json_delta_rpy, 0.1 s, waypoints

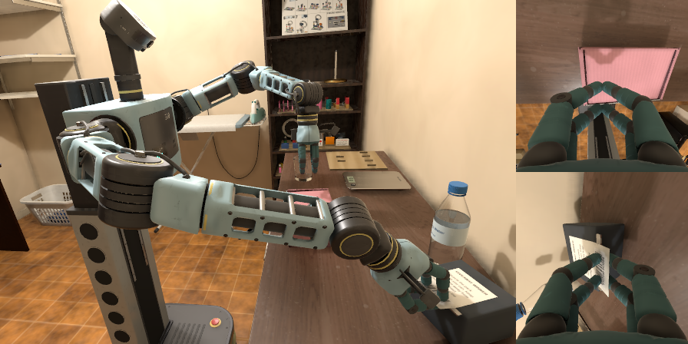R 721 -338 884, 66 25 -71, -67 -24 -70, 1, tips 19 -8 132, 19 9 131, -19 9 132, -19 -8 132. L 530 78 953, 1 -13 -99, 5 -99 13, 0, tips 19 7 130, 19 -6 130, -19 -7 130, -19 6 131. Base. Camera 508 -763 1270, -15 92 -36, 99 13 -7

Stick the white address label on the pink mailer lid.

{"right": {"position": {"x": -0.2, "y": -0.6, "z": -0.9}, "rotation": {"roll": -0.2, "pitch": 0.4, "yaw": 0.5}, "grip": 0.00, "thumb": {"thumb_x": 0.0, "thumb_y": 3.0, "thumb_z": -2.0}, "index": {"index_x": 0.0, "index_y": -5.0, "index_z": -2.0}, "middle": {"middle_x": 0.0, "middle_y": -6.0, "middle_z": -3.0}, "ring": {"ring_x": 0.0, "ring_y": 7.0, "ring_z": -3.0}}, "left": {"position": {"x": -0.3, "y": -0.8, "z": -0.6}, "rotation": {"roll": -0.3, "pitch": -0.1, "yaw": -0.2}, "thumb": {"thumb_x": 0.0, "thumb_y": -1.5, "thumb_z": -0.6}, "index": {"index_x": 0.0, "index_y": 3.1, "index_z": -1.2}, "middle": {"middle_x": 0.0, "middle_y": 3.8, "middle_z": -1.4}, "ring": {"ring_x": 0.0, "ring_y": -2.3, "ring_z": -2.1}}, "base": {"forward": 0.2, "left": 0.2, "turn_left": 0.0}}
